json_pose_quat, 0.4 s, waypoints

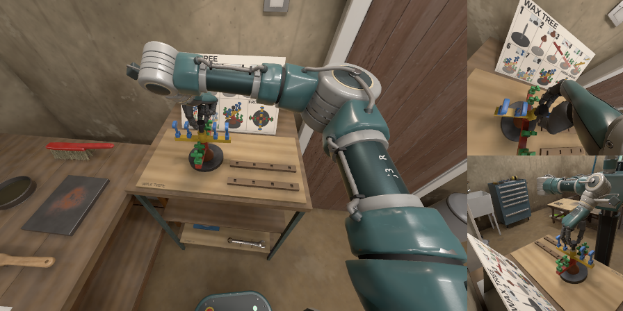R 570 63 1043, 0 1 -100, 87 -49 0, 21, tips 15 28 124, 25 63 126, 6 65 125, -10 43 56, -22 42 51. Camera 133 -7 1375, 66 -5 -75, -8 -100 0
{"arm": {"position": [0.570, 0.063, 1.043], "rotation": [0.004, -0.864, -0.504, -0.004], "gripper": 0.021, "thumb": [0.015, 0.028, 0.124], "index": [0.025, 0.063, 0.126], "middle": [0.006, 0.065, 0.125], "ring": [-0.010, 0.043, 0.056], "little": [-0.022, 0.042, 0.051]}}

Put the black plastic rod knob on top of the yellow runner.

{"arm": {"position": [0.569, 0.063, 1.041], "rotation": [-0.002, -0.868, -0.497, -0.003], "gripper": 0.025, "thumb": [0.015, 0.025, 0.124], "index": [0.025, 0.065, 0.126], "middle": [0.006, 0.067, 0.125], "ring": [-0.011, 0.043, 0.056]}}
